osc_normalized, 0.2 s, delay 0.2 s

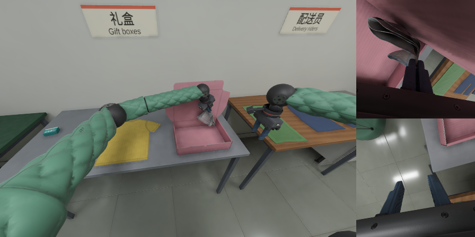R 529 -440 271, -1 0 -100, 100 0 -1, 45. L 847 -299 200, 24 -43 -87, 42 -76 50, 3. Base. Camera 149 -14 698, 78 -6 -62, -8 -100 0

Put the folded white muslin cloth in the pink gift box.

[0.000, 0.000, 0.000, 0.000, 0.000, 0.000, 0.18, -0.001, 0.000, -0.023, 0.000, 0.000, 0.000, 1.00, 0.000, 0.000, 0.000]
